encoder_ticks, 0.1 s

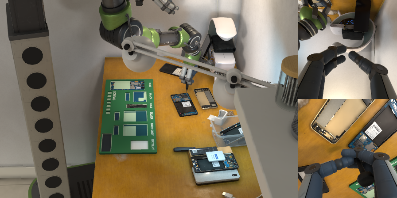R joints -29 6 67 13 -41 158, 459 3 49, -10 -6 -99, -73 -68 11, 0, tips 0 4 125, 12 -2 128, -12 3 128. L joints -18 -31 128 -46 -57 -60, 439 165 302, 71 -29 -64, 35 94 -4, 4, tips 0 11 146, 12 -10 147, -12 -10 147. Torso joints 792. Base. Camera -116 -1398 1054, 23 78 -58, 96 -28 0
1723,2121,2806,2200,1580,3851,0,0,4,125,12,-2,128,-12,3,128,1841,1693,3507,1527,1403,1360,4,0,11,146,12,-10,147,-12,-10,147,792,0,0,2048

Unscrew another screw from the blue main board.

1723,2123,2798,2202,1585,3849,0,0,18,112,12,-16,119,-12,-9,120,1841,1693,3507,1527,1403,1360,5,0,12,146,12,-11,147,-12,-10,146,792,0,0,2048
